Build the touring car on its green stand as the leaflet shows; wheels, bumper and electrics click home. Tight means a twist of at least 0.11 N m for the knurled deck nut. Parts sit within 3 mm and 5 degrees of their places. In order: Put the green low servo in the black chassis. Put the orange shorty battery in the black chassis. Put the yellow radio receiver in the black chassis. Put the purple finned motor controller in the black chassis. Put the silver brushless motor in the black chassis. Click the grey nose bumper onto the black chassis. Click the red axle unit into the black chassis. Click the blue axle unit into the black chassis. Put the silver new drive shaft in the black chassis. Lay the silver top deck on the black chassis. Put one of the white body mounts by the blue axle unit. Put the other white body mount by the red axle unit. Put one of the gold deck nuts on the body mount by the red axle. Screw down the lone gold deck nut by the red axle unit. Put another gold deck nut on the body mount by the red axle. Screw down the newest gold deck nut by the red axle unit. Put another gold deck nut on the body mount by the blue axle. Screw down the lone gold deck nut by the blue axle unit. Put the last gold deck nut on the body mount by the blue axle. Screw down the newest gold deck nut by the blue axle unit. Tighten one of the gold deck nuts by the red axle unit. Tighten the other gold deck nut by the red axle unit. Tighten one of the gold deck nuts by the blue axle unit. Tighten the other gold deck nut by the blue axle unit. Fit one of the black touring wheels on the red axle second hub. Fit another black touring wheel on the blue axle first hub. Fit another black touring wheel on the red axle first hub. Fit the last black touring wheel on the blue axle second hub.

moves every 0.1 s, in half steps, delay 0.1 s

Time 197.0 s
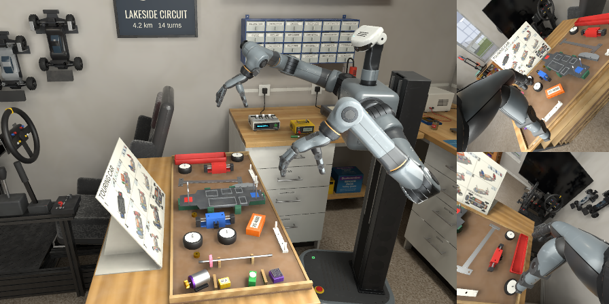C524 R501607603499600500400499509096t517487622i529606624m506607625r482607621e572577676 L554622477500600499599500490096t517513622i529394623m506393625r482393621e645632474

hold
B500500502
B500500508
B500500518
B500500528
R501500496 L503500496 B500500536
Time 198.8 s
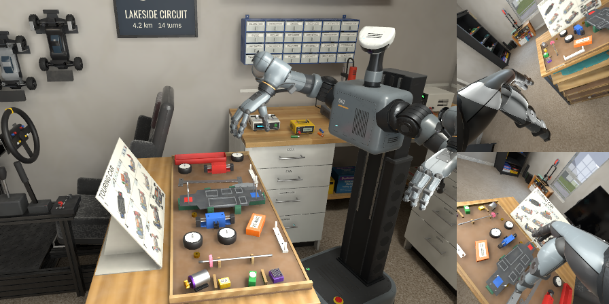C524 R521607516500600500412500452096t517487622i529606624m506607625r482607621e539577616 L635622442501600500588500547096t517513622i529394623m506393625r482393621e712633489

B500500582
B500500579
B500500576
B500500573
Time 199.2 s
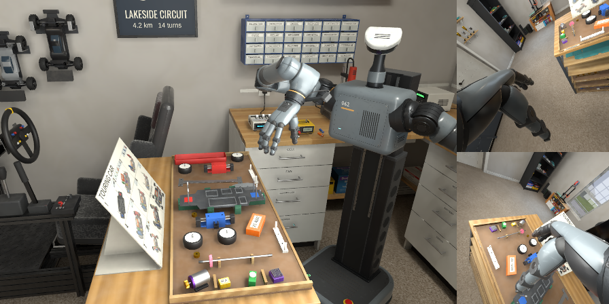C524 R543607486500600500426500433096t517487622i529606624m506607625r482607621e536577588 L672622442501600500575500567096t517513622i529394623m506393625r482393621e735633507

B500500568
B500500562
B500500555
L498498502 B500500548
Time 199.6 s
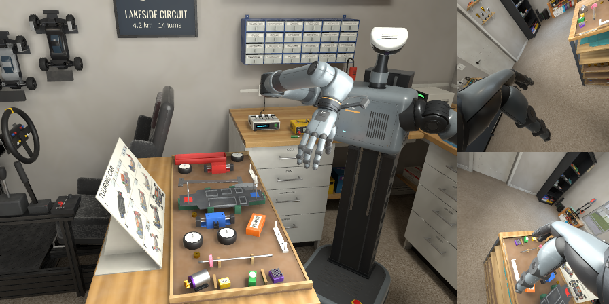C524 R567607466500600500442499419096t517487622i529606624m506607625r482607621e540577564 L702622449500600500559500581096t517513622i529394623m506393625r482393621e751633525

R498500502 B500500540
L496500499 B500500532
R498500502 B500500524
R496500501 B500500515
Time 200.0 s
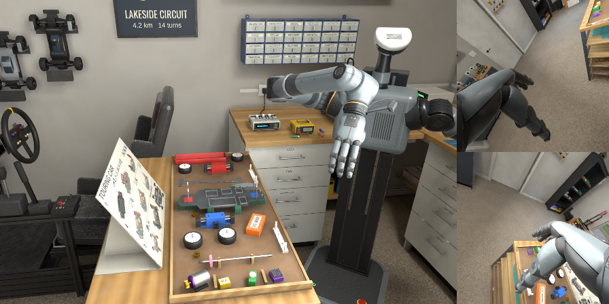C524 R584607456500600500452499412096t517487622i529606624m506607625r482607621e544577550 L720622456500600500549500587096t517513622i529394623m506393625r482393621e759633538

L498498500 B500500507
B506500501
R498500502 B519500499
B534500499
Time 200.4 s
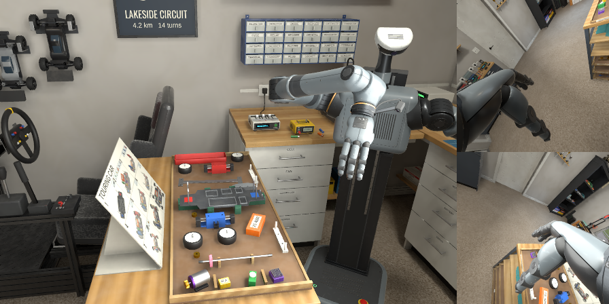C524 R587606454499600499455499411096t517487622i529606624m506607625r482607621e543577544 L723621457500600500546500589096t517513622i529394623m506393625r482393621e759632538

B546500499
B555500499
B559500499
B557500500
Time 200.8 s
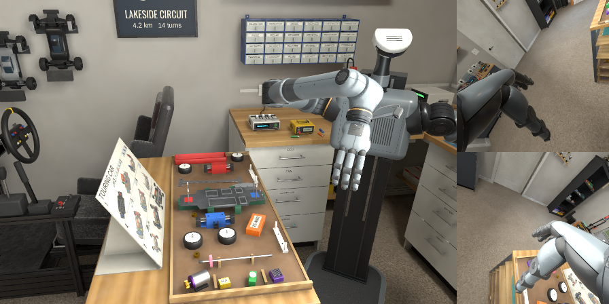C524 R578607438500600499455499411096t517487622i529606624m506607625r482607621e536577530 L714622440501600500546500589096t517513622i529394623m506393625r482393621e751633524

B550500500
B540500500
B527500500
L503498507 B512500499
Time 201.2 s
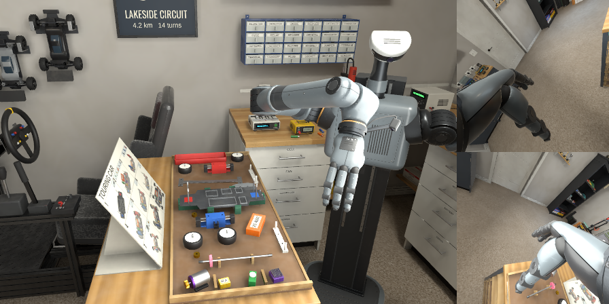C524 R568608418500600500455500411096t517487622i529606623m506607625r482607621e526577511 L704622420501600500546499589096t517513622i529394623m506393625r482393621e741632504

B502500495
B499500487
B499500476
R494502499 L495500497 B499500465
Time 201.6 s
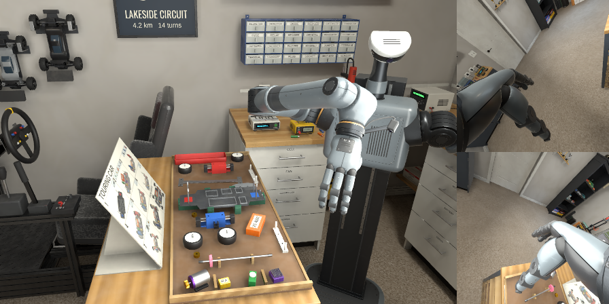C524 R565607417500600499453499412096t517487622i529606623m506607625r482607621e524577510 L701622418501600500548500588096t517513622i529394623m506393625r482393621e739632500

B500500455
B500500447
L498498502 B500500441
R499498504 B500500435
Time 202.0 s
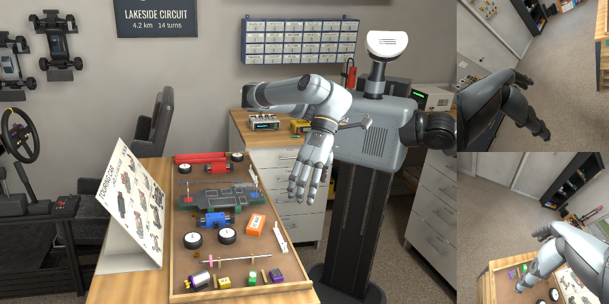C524 R548607426500600500443500418096t517487622i529606623m506607625r482607621e519577524 L683622410501600500558500581096t517513622i529394623m506393625r482393621e732632487

B500500429
L498500500 B500500424
R498500502 B500500421
B500500419
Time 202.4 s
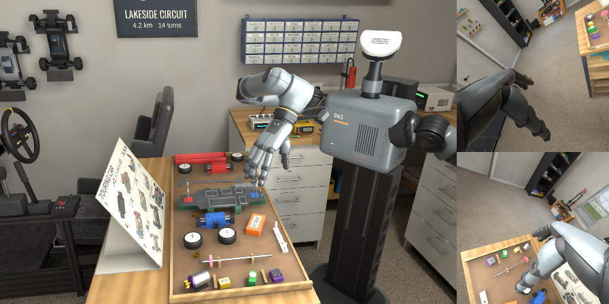C524 R524607447499600500427499432096t517487622i529606623m506607625r482607621e516577548 L653622403500600500574500568096t517513622i529394623m506393625r482393621e716632468

B500500417
B500500418
B500500419
B500500423
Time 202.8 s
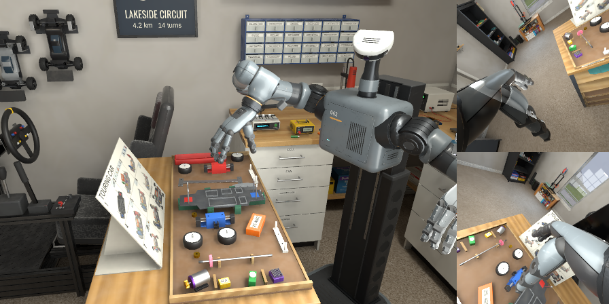C524 R502607477500600500413499451096t517487622i529606623m506607625r482607621e518577577 L616622403501600500588500548096t517513622i529394623m506393625r482393621e693632451

B500500426
B500500432
B500500438
B500500446
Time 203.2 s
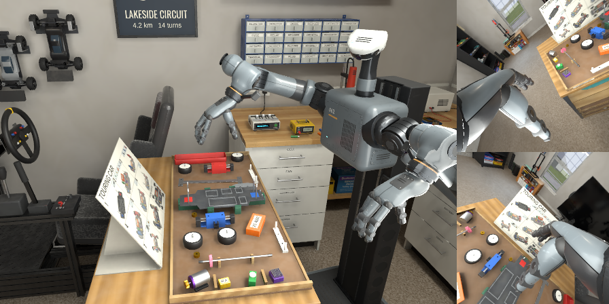C524 R488607508500600500404500472096t517487622i529606623m506607625r482607621e526577602 L583622410501600500596500527096t517513622i529394623m506393625r482393621e669632440

R500500498 B500500454
L502500498 B500500463
R501500496 B500500473
B500500482
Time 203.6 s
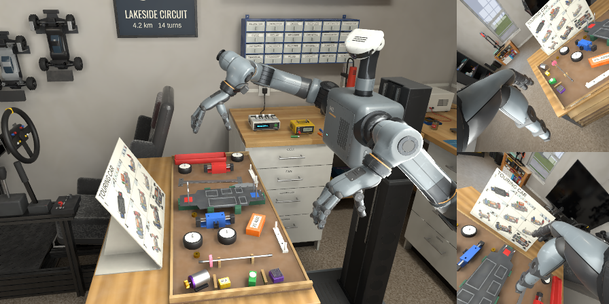C524 R483607529500600500401499486096t517487622i529606623m506607625r482607621e534577617 L563622419500600499599500513096t517513622i529394623m506393625r482393621e653632436

R503498496 L504500499
hold
hold
hold
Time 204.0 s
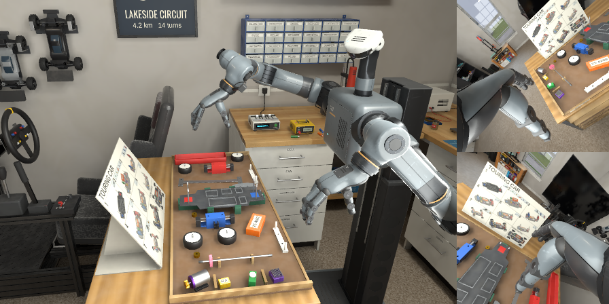C524 R482607533499600500401499489096t517487622i529606623m506607625r482607621e537577619 L559622421500600499600500510096t517513622i529394623m506393625r482393621e649632436

hold
hold
hold
R503502495496500499500
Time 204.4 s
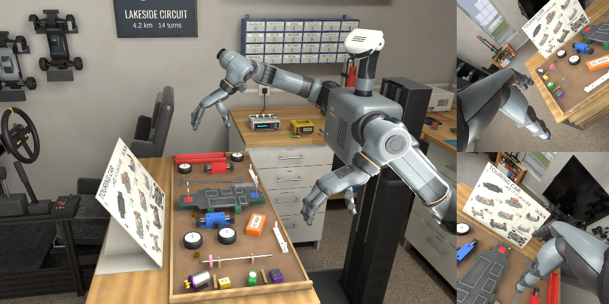C524 R482607533499600500401499489096t517487622i529606623m506607625r482607621e536577619 L559622421500600499599500510096t517513622i529394623m506393625r482393621e649632436

R509506487489500496500
R517510479482500490500e499510506
R525512468474502487500e500512510
R533512458465504481500e499520514
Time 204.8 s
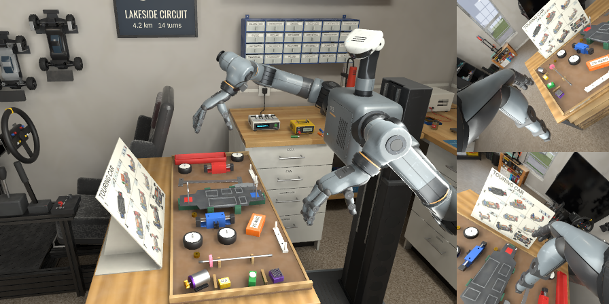C524 R485608529504599490401503489096t517487622i529606623m506607625r482607621e536579620 L559622421500600499599500510096t517513622i529394623m506393625r482393621e649633436

R543510449454506474500e498526518
R552504445447508467500e500530522
R559496442441512459500e501532525
R563484441435516450500e501540525
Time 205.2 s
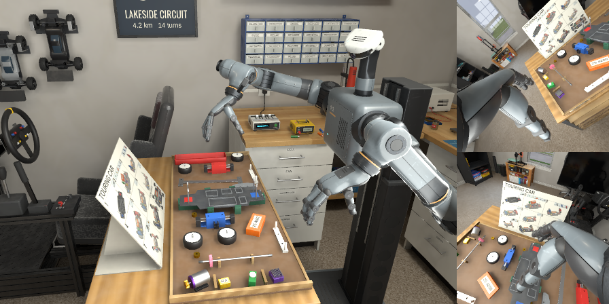C524 R496610517523587457403520490096t517487622i529606623m506607625r482607621e536583623 L559622421500600499599500510096t517513622i529394623m506393625r482393621e649632436

R564466446429520439500e503546527
R560448453425526428500e506546532
R550432465423530415500e509548535
R535420480424532403500e510550533
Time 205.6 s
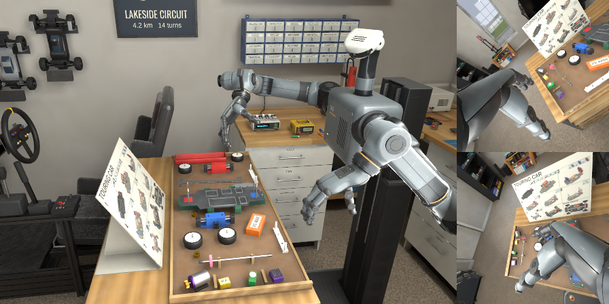C524 R510599504542536417420557485096t517487622i529606623m506607625r482607621e537592629 L559622421500600499599500510096t517513622i529394623m506393625r482393621e649632436

R513414498426534393500e515554536
R488412518430534384500e517546536
R467418534439530378500e516538530
R448432545446524375500e515530526
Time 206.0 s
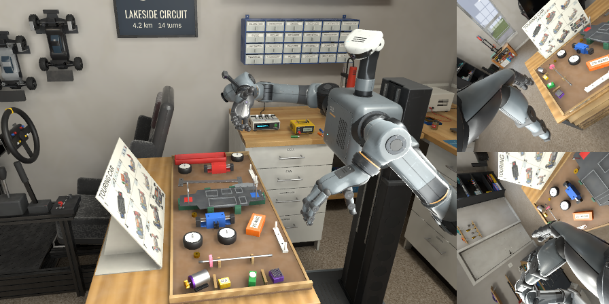C524 R510578505516462409476588459096t517487622i529606623m506607625r482607621e539601636 L559622421500600500599500510096t517513622i529394623m506393625r482393621e649633436

R432446552448522371500e516528524
R421468559449520367500e517526526
R414488564448516363500e518526524
R411512566448514361500
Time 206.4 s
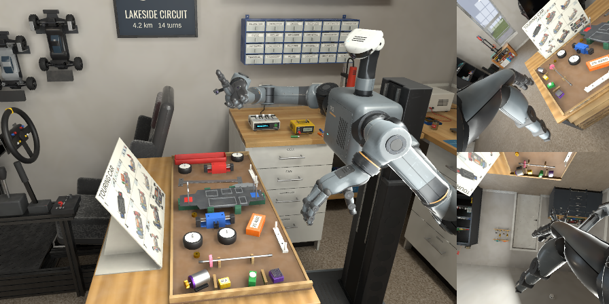C524 R493568517453446430543555428096t517487622i529606623m506607625r482607621e543606641 L559622421500600499599500510096t517513622i529394623m506393625r482393621e649632436

R416534565450514361500
R424556564450512363500
R435572558450512365500
R449584553452512366500
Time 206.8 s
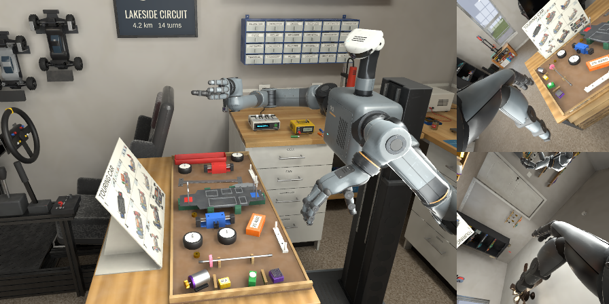C524 R474578531414497448550470419096t517487622i529606623m506607625r482607621e547611646 L559622421500600499599500510096t517513622i529394623m506393625r482393621e649632436

R464592546453510368500
R480600541454512372500e522520521
R494604538459516380500
R507608538475520391500
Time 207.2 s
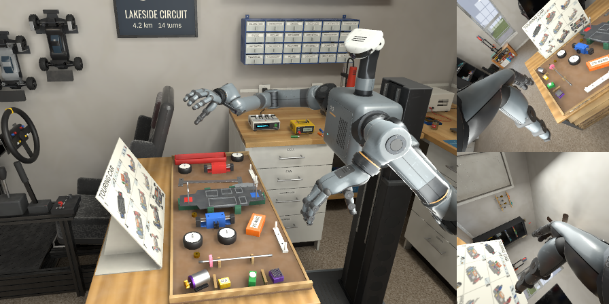C524 R468600541438556445487423437096t517487622i529606623m506607625r482607621e551614651 L559622421500600499599500510096t517513622i529394623m506393625r482393621e649632436

R515600546503524417500e520492524
R522590551525522446500e518484524
R530580555536516462500e516480522
R534570556539512467500e514480519
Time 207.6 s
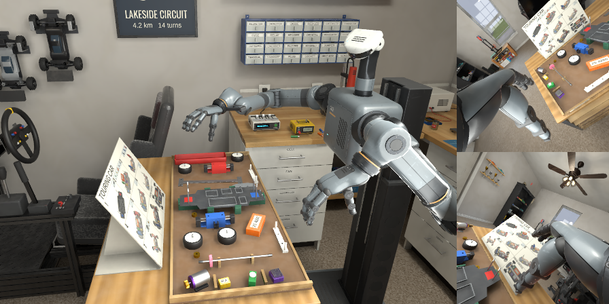C524 R472623551469584456439446442096t517487622i529606623m506607625r482607621e556614656 L559622421500600499599500510096t517513622i529394623m506393625r482393621e649633436

R538560555537510471500e511482515
R538554553534510474500e511480515
R539544549531508476500e510482512
R536536544527506479500e508484510
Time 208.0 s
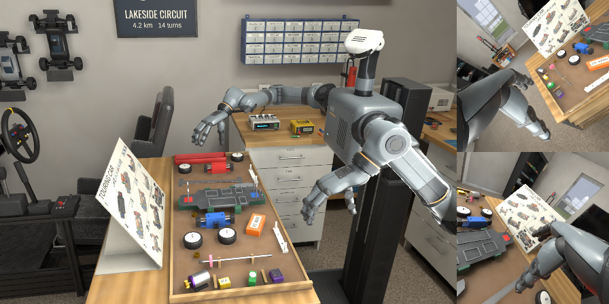C524 R481636564485597481426477437096t517487622i529606623m506607625r482607621e559610660 L559622421500600499599500510096t517513622i529394623m506393625r482393621e649632436

R533528537522504482500e507488507
R529522530519502486500e507490507
R522516525515502489500e505494505
R513510517510502492500
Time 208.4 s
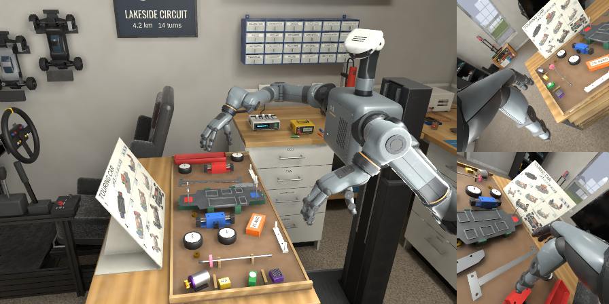C524 R488642572497600497422496437096t517487622i529606623m506607625r482607621e561608662 L559622421500600499599500510096t517513622i529394623m506393625r482393621e649632436

R507506507505500495500
hold
R500500500
hold
hold
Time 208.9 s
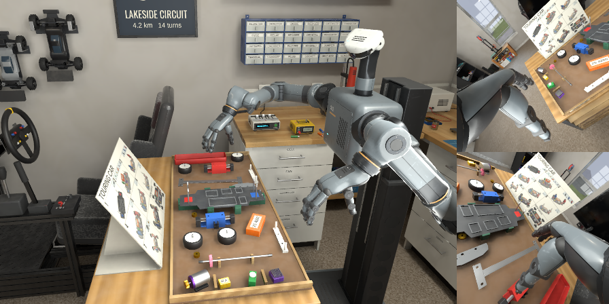C524 R490643574500600500422500438096t517487622i529606623m506607625r482607621e561607662 L559622421500600499599500510096t517513622i529394623m506393625r482393621e649632436

L495492503500502500500t500497501i500503501m500504500r500504500
L484488507500506500500t500496501i500504501m500505500r500505500
L462500515500512500500t500496501m500505500r500505500
R500500500 L438518524500518500500t500496501i500505500m500505500r500505500
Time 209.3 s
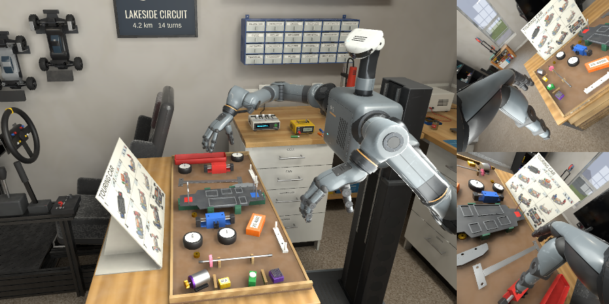C524 R490643574500600500422500438096t517487622i529606623m506607625r482607621e561607662 L557620422500600499600500507096t517510623i529398625m506397625r482397621e648631435

L414534534500526500500t500494501i500503500m500501500
L400546541500532502500t500486502i500507501m500503500r500502500
L393554544500534502500t500499500i500501500m500501500
L393558544500534502500
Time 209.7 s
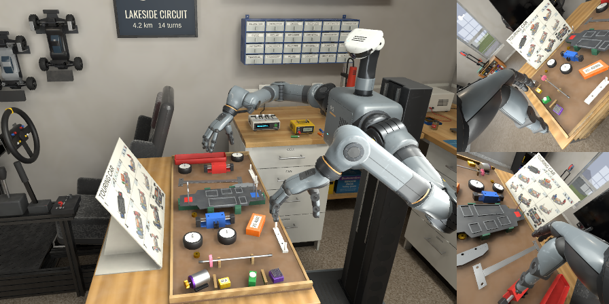C524 R490643574500600500422500438096t517487622i529606623m506607625r482607621e561607662 L538629430501600499599499487082t517500625i528403625m506400625r483401621e640627430

L393562544500534502500i500498500
L396564542501532504500
L398564541501532504500i500499500
L400566541501532504500
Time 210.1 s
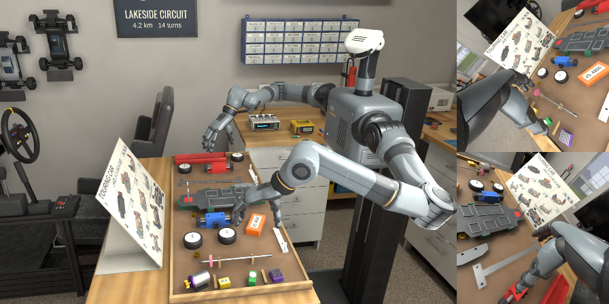C524 R490643574500600500422500438096t517487622i529606623m506607625r482607621e561607662 L516642439501600500593499463088t517506624i528402625m506401625r483401621e624621426

L411564537499528504500
L427560530500522502500
L453548519502514502500
L478534510
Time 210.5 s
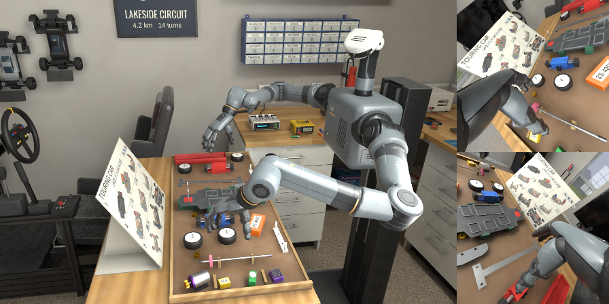C524 R489643574500600500422500438096t517487622i529606623m506607625r482607621e561607662 L499655446501600499584499446088t517506624i528401625m506401625r483401621e606624428

L495516505499502504500
L500504502
hold
hold
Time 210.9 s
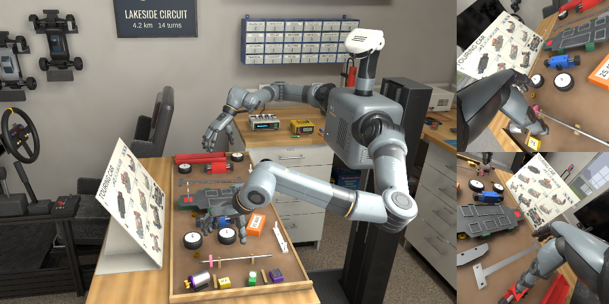C524 R490643574500600500422500438096t517487622i529606623m506607625r482607621e561607662 L497658446499600499583500445088t517506624i528401625m506401625r483401621e604626430

L503490507500502500500
L507480518500506500500
L516476542500512500500
L525476568500520500500
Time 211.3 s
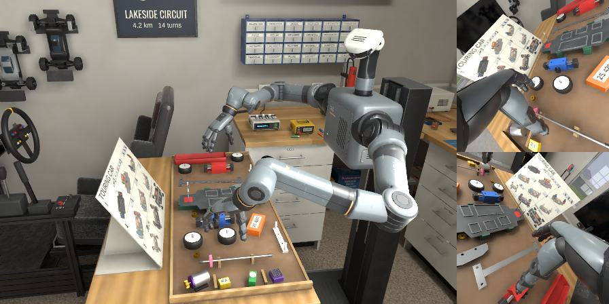C524 R490643574500600500422500438096t517487622i529606623m506607625r482607621e561607662 L498656449499600499582500442088t517506624i528401625m506401625r483401621e604625429

L534480595500528498500
L539484610500532498500
L540488614500534500500
L542490617500534500500
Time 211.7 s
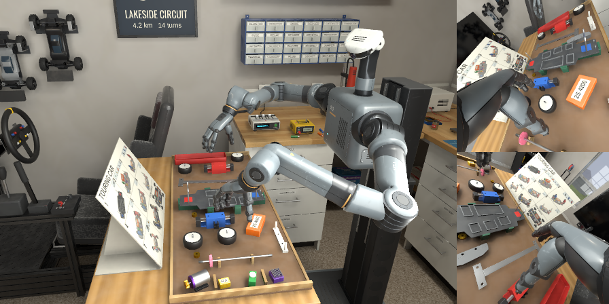C524 R490643574500600500422500438096t517487622i529606623m506607625r482607621e561607662 L507652473500600499565500424088t517506624i528401625m506401625r483401621e603626430

L542492617500534500500
L542494615500534498500
L542494615502534498500
L542496617502534500500
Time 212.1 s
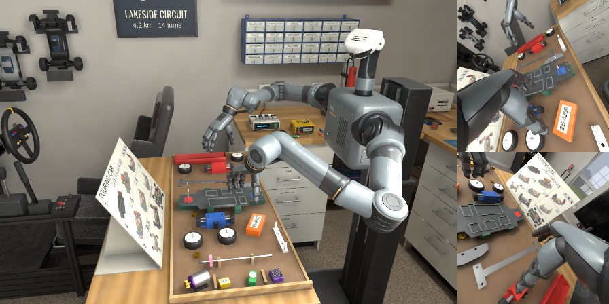C524 R490643574500600500422500438096t517487622i529606623m506607625r482607621e561607662 L515650495500600499547499412088t517506624i528401625m506401625r483401621e599628431

L542500617502534500500
L541502612500532500500
L535508601500528498500
L530512584502524498500
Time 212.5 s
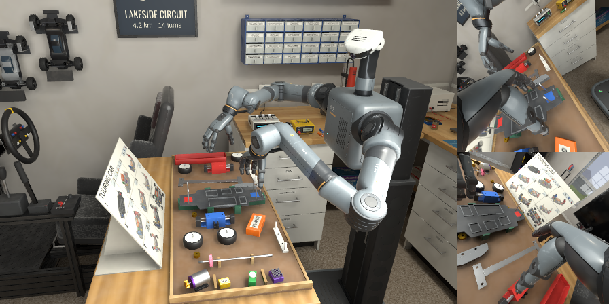C524 R490643574500600500422500438096t517487622i529606623m506607625r482607621e561607662 L524650519499600499524499403088t517506624i528401625m506401625r483401621e589631437

L520516553502516500500
L511518527502508500500
L504512509502504500500
hold
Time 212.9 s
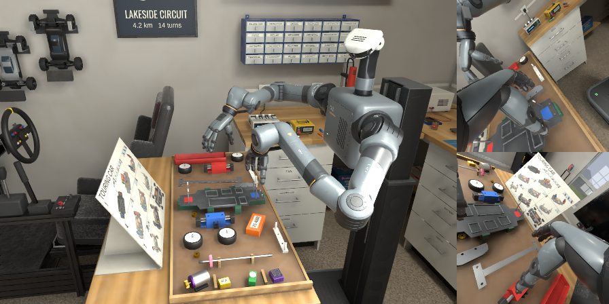C524 R490643574500600500422500438096t517487622i529606623m506607625r482607621e561607662 L527654530500600500514500401088t517506624i528401625m506401625r483401621e584634442

hold
L500500500
L500504500
L500518500
L500536500
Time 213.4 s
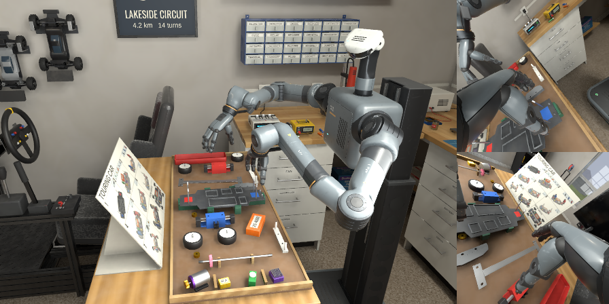C524 R490643574500600500422500438096t517487622i529606623m506607625r482607621e561607662 L527654529500600500513500401088t517506624i528401625m506401625r483401621e584635442

L500544500
L500544500
L500544498500498500500
L500544500
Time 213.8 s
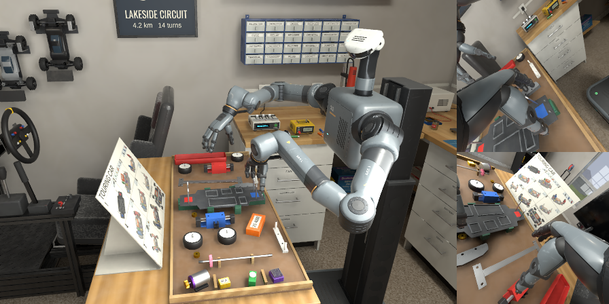C524 R490643574500600500422500438096t517487622i529606623m506607625r482607621e561607662 L527664529500600500514500401088t517506624i528401625m506401625r483401621e587638442

L500544500
L500542500
L500540500
L500532500
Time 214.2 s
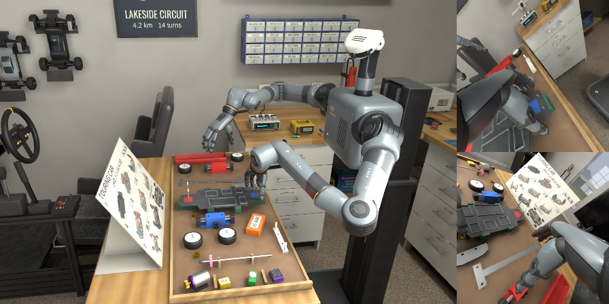C524 R490643574500600500422500438096t517487622i529606623m506607625r482607621e561607662 L527672529500600500514500401088t517506624i528401625m506401625r483401621e589640443

L500518500
hold
hold
Lt500497500i500503500m500503500r500503500
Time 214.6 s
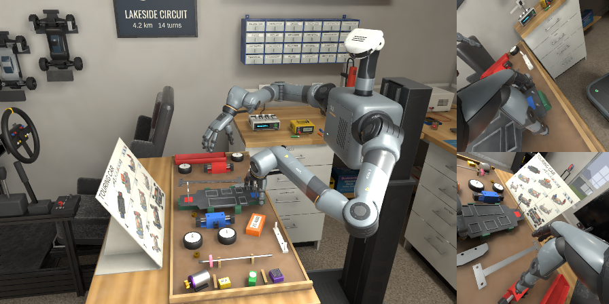C524 R490643574500600500422500438096t517487622i529606623m506607625r482607621e561607662 L527677529500600500514500401088t517506624i528401625m506401625r483401621e590642443

Lt500491500i499508500m500508500r501508500
Lt500488500i499512500m500512500r501512500
Lt500492500i499507500m500507500r501506500
Lt500490500i500505500r501506500
Lt501476499i499511500m500505500r500503500
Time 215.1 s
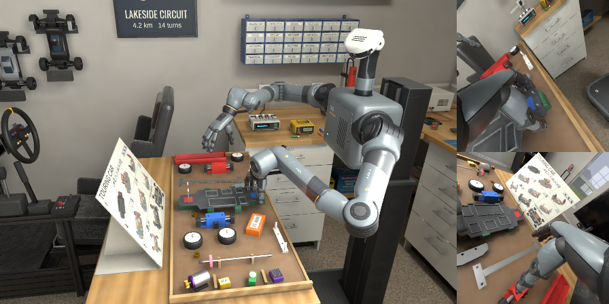C524 R490643574500600500422500438096t517487622i529606623m506607625r482607621e561607662 L527677529500600500514500401069t517497624i527411625m506411625r484410621e590642443

Lt502461495i499520499m500510499r500505500
Lt502461494i498521499m500510499r500506500
Lt503460492i498525497m500512498r500507500
Lt503461492
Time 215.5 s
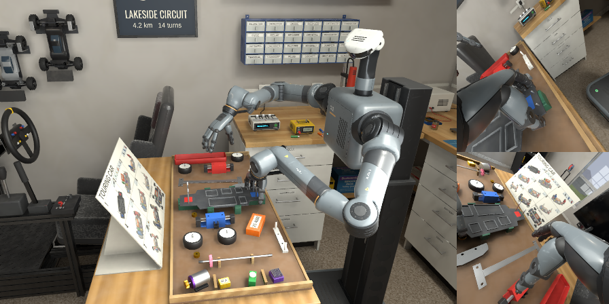C524 R490643574500600500422500438096t517487622i529606623m506607625r482607621e561607662 L527677529500600500514500401063t517492624i527412625m506413624r484410621e590642443

Lt503464493i498523498m500510499
Lt502470495i499518499m500505499r500506500
Lt502478498i499513500m500503500r500504500
L500498500t501486499i499509500m500500501r500502500
L500488500501500496500t501491500i500506500m500499500
